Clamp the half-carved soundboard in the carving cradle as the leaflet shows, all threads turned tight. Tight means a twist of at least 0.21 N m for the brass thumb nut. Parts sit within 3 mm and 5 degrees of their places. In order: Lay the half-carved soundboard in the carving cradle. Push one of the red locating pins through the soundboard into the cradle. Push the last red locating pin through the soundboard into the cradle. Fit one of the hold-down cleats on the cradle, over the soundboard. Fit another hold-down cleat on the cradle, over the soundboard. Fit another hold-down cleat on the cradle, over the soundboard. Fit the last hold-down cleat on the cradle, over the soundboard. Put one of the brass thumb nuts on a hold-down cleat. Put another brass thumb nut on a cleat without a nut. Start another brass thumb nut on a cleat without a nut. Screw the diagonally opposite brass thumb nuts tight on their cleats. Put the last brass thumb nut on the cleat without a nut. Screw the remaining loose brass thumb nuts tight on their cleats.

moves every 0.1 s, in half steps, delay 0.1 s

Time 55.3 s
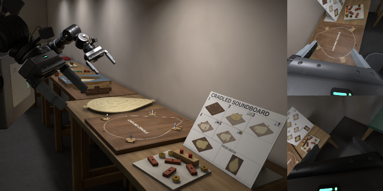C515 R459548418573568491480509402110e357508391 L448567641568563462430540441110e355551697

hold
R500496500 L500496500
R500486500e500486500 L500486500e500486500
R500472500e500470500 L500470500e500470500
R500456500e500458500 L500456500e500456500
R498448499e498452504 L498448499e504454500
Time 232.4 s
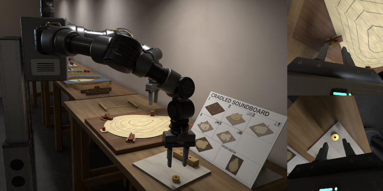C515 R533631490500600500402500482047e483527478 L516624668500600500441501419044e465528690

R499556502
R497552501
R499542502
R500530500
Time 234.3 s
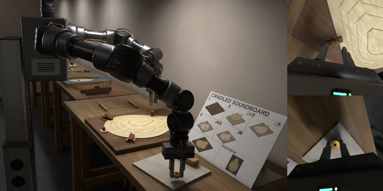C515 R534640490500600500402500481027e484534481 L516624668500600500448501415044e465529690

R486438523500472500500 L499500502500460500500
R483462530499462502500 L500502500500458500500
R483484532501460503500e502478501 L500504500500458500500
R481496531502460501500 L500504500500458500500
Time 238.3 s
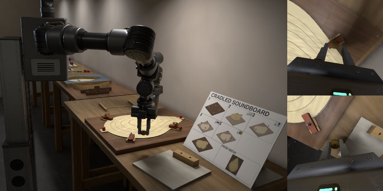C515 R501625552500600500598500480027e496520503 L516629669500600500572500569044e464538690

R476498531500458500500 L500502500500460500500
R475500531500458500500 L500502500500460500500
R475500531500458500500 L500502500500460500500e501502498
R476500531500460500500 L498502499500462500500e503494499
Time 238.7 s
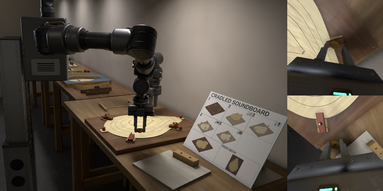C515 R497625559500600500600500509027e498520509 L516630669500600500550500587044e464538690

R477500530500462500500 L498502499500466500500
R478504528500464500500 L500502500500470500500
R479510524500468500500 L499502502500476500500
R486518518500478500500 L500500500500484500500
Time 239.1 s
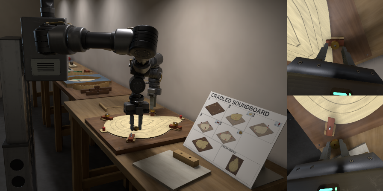C515 R492626565500600500593500536027e499520516 L516630669500600500527500596044e464538689

R493524508500488500500 L500500500500492500500
R497520503
R500510500 L498500499
R500502500
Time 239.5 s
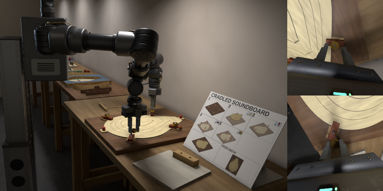C515 R490630567500600500589500546027e500523519 L516630669500600500519500598044e464539689

hold
hold
hold
hold
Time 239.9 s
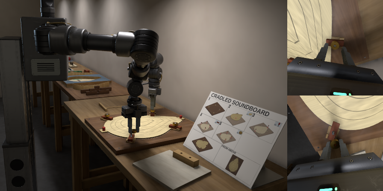C515 R490630567500600500589500545027e500524519 L516630669500600500520500598044e464539690

R497500507 L500512500
R492502514 L498524499501500498500
R488502523 L498530499
R485502526 L500526500
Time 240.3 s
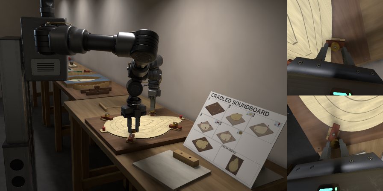C515 R490630569500600500589500545027e500524521 L516633669500600500520500598044e464540689

R486502524 L500516500
R491504516
R495504507
R497508501
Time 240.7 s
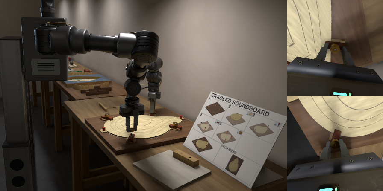C515 R487631573500600500589500545027e500525526 L516636669500600500520500598044e463543688

R500510500e501502503
R500512500e500506506
R500514500e500510500
R498516499e500512500
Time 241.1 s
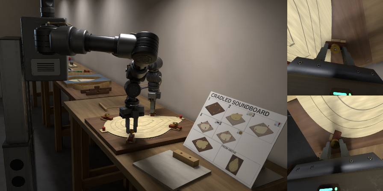C515 R487633573500600500589500545027e501526526 L516636669500600500520500598044e463543688

R500514500
R500512500
R500508500
R500508500
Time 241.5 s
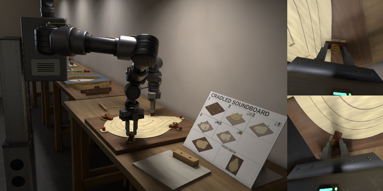C515 R487636573500600500589500545027e500529527 L516636669501600500520500598044e463543688

hold
hold
hold
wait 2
L500500500500500500460
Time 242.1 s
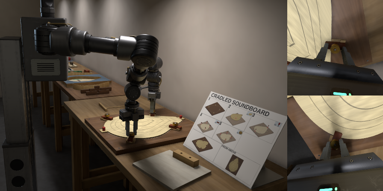C515 R487636573500600500589500545027e500529527 L516636669501600500520500598044e463543688

L500500500500500500460
L500500500500500500460
L500500500500500500464
hold
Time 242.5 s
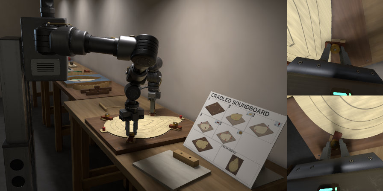C515 R487636573500600500589500545027e500529527 L515636669501600500520500598029e463543688

hold
R499504502500524500500 L500502500
R499504502502568501500 L500504500
R499504502502606501500 L500504500500524500500
R499504502502620501500e498520488 L500506500500570500500e506482496
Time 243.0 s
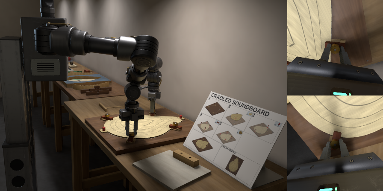C515 R487636573500600500596500528027e500530526 L515636669501600500520499598029e463543688

R499504502500622500500 L500506500500606500500
R499504502500622500500 L500504500500620500500
R499504502502622501500 L501504498502620501500
R499504502502622501500e496520490 L501504498502622501500
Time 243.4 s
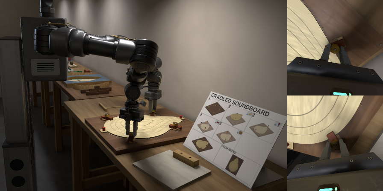C515 R487636573500600500585500448027e500534524 L516636669501600500572500569029e464538688

R500504500500622500500 L501504498502622501500
R500504500500622500500 L501504498500624500500
R500504500500622500500 L499504497500624500500e501494498
R500504500500622500500 L498504499500622500500
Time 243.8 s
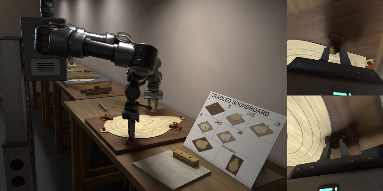C515 R487636573500600500519500402027e499537522 L516636669500600500600500493029e466534686

R500504500500624500500e497516492 L498504499500622500500e500504500
R500504500500624500500 L498504499500624500500e500504500
R500504500500622500500 L498504499500622500500e499506502
R500504500500624500500 L498504499500624500500e503502499
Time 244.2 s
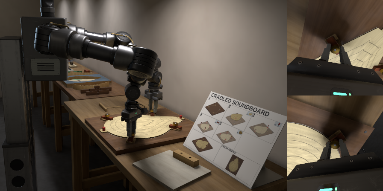C515 R487636573500600500440500420027e498540520 L516636669500600500562500422029e466534686

R500504500500624500500 L498504499502622501500e499502497
R500504500500624500500e500500500 L498504499502622501500e499502497
R500504500500622500500e501496503 L498504499500622500500e499502502
R500504500500622500500 L497504501500622500500e498502504
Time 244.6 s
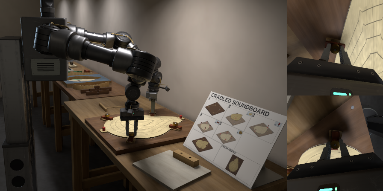C515 R487636573500600500400500492027e498542519 L516636669501600500483500401029e466534686

R500504500500622500500 L497504501502622501500e497502501
R500504500500624500500e500502500 L497504501502624501500e501502498
R500504500500598500500e503492503 L497504501502624501500e502502496
R500504500500552500500 L497504501502622501500e502498496
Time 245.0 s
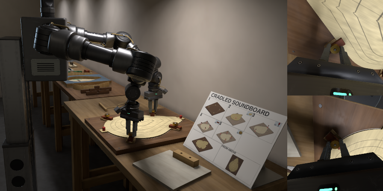C515 R487636573500600500427500568027e498543519 L516636668501600500415501447029e466533686

L499504502500596500500
R500504500500504500500 L499504502500552500500
hold
hold
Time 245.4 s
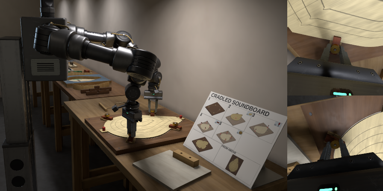C515 R487636573500600500444500583027e498542519 L516636668501600500400501507029e466532686

hold
R500504500500500500511 L499502502502500501510
hold
hold
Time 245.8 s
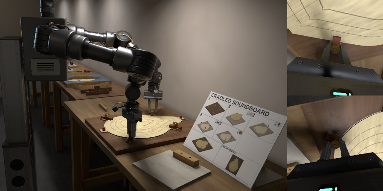C515 R487636573500600500445500583031e498542519 L516636668500600500400500509029e466532685

L499502502500500500500
hold
hold
R498498499500476500500 L498500499500476500500
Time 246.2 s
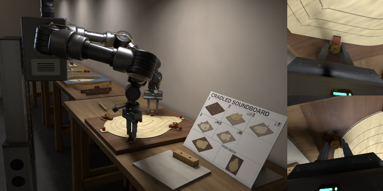C515 R487637573500600500445500583038e498542519 L516637669500600500400500509039e466532685

R498500499500430500500 L500500500500430500500
R500500500500396500500e504484510 L500500500500394500500
R500500500500380500500 L500500500498380499500
R499498502500378500500 L500502500498380499500
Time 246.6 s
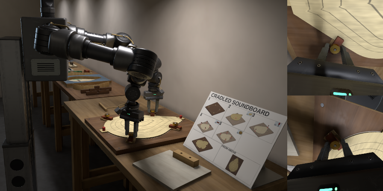C515 R487637573500600500411500547038e498541520 L516637669500600500409500459039e465535686

R499500502500378500500e505480509 L499500502500380500500
R500500500500378500500 L498500499500378500500
R501500498500378500500 L500500500500378500500
R500500500500380500500 L500502500500380500500
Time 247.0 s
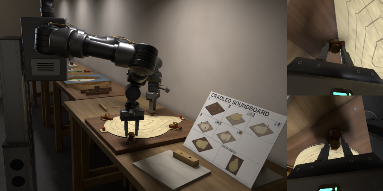C515 R487637573500600500406500465038e499537522 L516637669501600500469500405039e464540688

R500500500500378500500e504482512 L500500500500378500500
R500500500500380500500 L500500500500380500500
R500500500500378500500 L500500500500378500500
R499500502502380501500e503480508 L500500500500380500500
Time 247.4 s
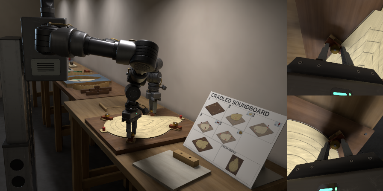C515 R487637573500600500463500407038e500534524 L516637669500600500550500413039e463545688

R500498500502378501500 L498500499500378500500
R498498499500378500500 L500500500500380500500
R500500500501378498500e501496503 L500500500500380500500e496506500
R500500500501380498500 L500500500498380499500
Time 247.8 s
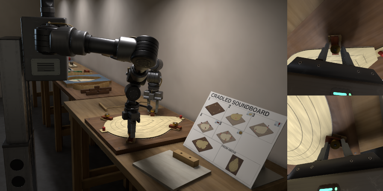C515 R487637573500600500545500411038e500530526 L516637669500600500598500479039e462549687

R498500499500380500500 L500498500500380500500e499498502
R500500500500380500500e499506497 L498500499500380500500
R500500500500380500500 L500498500500380500500e501496498
R501500498500380500500 L500500500500378500500e498498499
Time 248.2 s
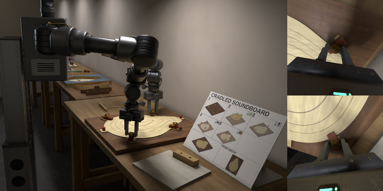C515 R487637573500600500596500473038e500529527 L516637669501600500581499558039e462550688

R500500500500378500500e499498502 L500500500500378500500e500496500
R498500499500380500500e499510493 L498500499498380499500e500498504
R500500500500378500500 L500498500498378499500
R500500500500378500500 L500500500500378500500e502500496
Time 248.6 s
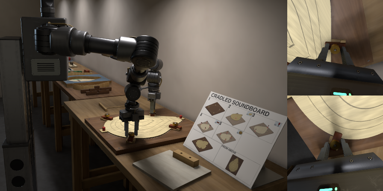C515 R487637573500600500585500553038e500530526 L516637669501600500511500599039e462549688

R500500500500380500500 L498502499500380500500
R498498499500404500500 L500500500500406500500
R499498502500448500500 L499500502498448499500
hold
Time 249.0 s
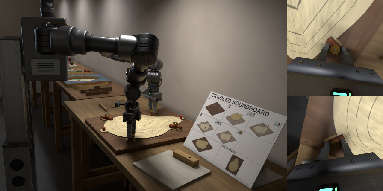C515 R487637573500600500528500596038e501528528 L516637669500600500442500582039e462550687

L500500500500498500500
hold
hold
R501500498500500500462 L498500499500500500461
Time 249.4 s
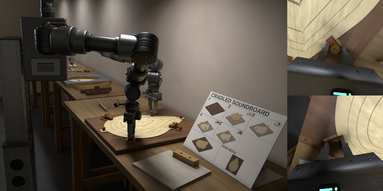C515 R487637573500600500525500597038e501527528 L516637669500600500440500580039e461551687

hold
hold
hold
hold
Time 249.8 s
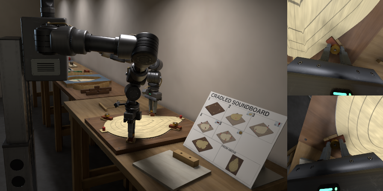C515 R487637573500600500525500597028e501527528 L516637669500600500440500580029e461551688

hold
R500500500500508500500 L500498500500508500500
R500500500500546500500 L500498500500548500500
R500500500500590500500 L500498500500590500500
R499500502500614500500 L500498500500614500500
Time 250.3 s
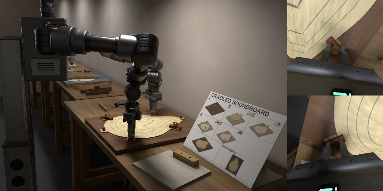C515 R487637573500600500536500593027e500528528 L516637669500600500450500587028e462550688

R499500502500620500500 L500498500500620500500
R499500502500622500500e497514490 L500498500500622500500e508474501
R499500502500622500500 L500498500500620500500
R499500502500622500500 L500498500502620501500
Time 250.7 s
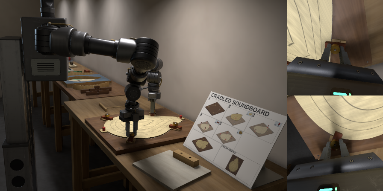C515 R487637573500600500592500538027e500532525 L516637669500600500528500596027e462547688

R499500502500620500500 L500498500503620499500
R499500502500622500500 L500498500501622498500
R499500502500622500500e497514490 L500498500500622500500
R499500502500622500500 L500498500500622500500
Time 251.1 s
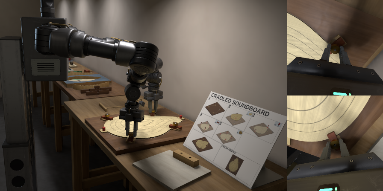C515 R487637573500600500590500457027e499536523 L516637669500600500590500544027e464543688

R500500500500620500500 L500498500500620500500
R500500500500622500500 L500498500500622500500e507468494
R500500500500620500500 L498498499501620498500
R500500500500622500500e497512497 L498498499501620498500
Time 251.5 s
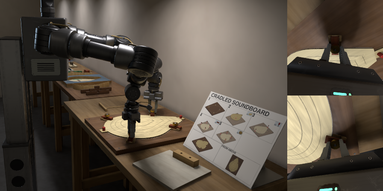C515 R487637573500600500528500404027e499539521 L516637669500600500593500462027e465538687

R500498500500622500500 L498498499500620500500e504482495
R500498500500622500500 L498498499500622500500e503492497
R500498500500622500500 L498498499500622500500e500498500
R500498500500622500500e499502497 L498498499502622501500e498502499
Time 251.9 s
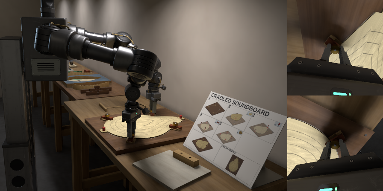C515 R487637573500600500448500415027e498542520 L516637669500600500534500406027e466534686

R500498500500622500500e501494503 L498498499502622501500e498504499
R500498500500620500500 L498498499500620500500e500500500
R500498500500620500500 L498498499500620500500e500498500
R500498500500622500500e500500500 L498498499500622500500e500498500
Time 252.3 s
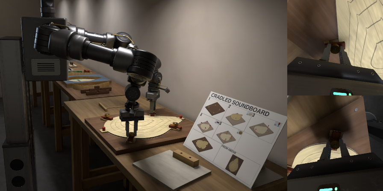C515 R487637573500600500402500481027e498542519 L516637669500600500454500411027e466534686

R500498500500622500500e503490503 L498498499501622498500e501498503
R500498500500620500500 L500498500501620498500e502498501
R500498500500614500500 L500498500501614498500
R500498500500576500500 L500498500500574500500
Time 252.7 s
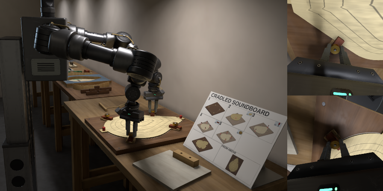C515 R487637573500600500420500560027e498542519 L516637669500600500403500475027e466534686

L500496500500532500500
R498498499500506500500
hold
hold
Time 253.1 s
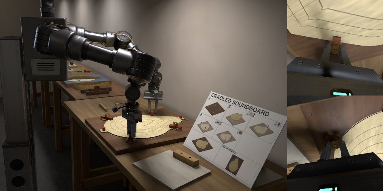C515 R487637573500600500445500583027e497544519 L516637669500600500400500509027e466532685

hold
hold
R498496499
hold
hold
R498496499500500500511 L499496502501500498511
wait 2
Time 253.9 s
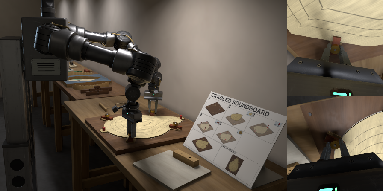C515 R487637573500600500445500583028e497544519 L516637669500600500400500509034e466532685

hold
R498500499500474500500 L499502497500474500500
R500500500500430500500e504486506 L501502498500430500500
R500500500500396500500 L500502500499394502500
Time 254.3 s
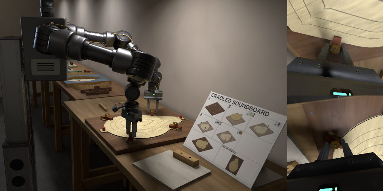C515 R487637573500600500435500576038e497543519 L516637669501600500400501497038e466532686

R500500500500382500500 L497500501499382502500
R500500500500378500500 L497500501500380500500
R500500500500378500500e505482509 L499500502500380500500
R500500500500380500500 L500500500500380500500
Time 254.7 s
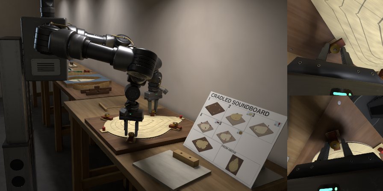C515 R487637573500600500400500506038e498541520 L516637669500600500433500426038e465537687

R500498500500378500500 L500500500500378500500
R498500499500378500500e504482506 L498500499500378500500
R500498500500378500500 L500498500500378500500
R500500500500378500500 L500500500500378500500
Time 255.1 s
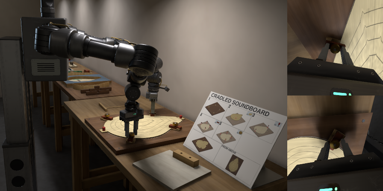C515 R487637573500600500428500430038e499537521 L516637669500600500510500401038e464543688

R500500500500378500500e504480510 L500500500500378500500
R500500500500380500500 L498500499500380500500
R500498500500380500500 L500500500500380500500
R500498500500380500500 L499500502500380500500
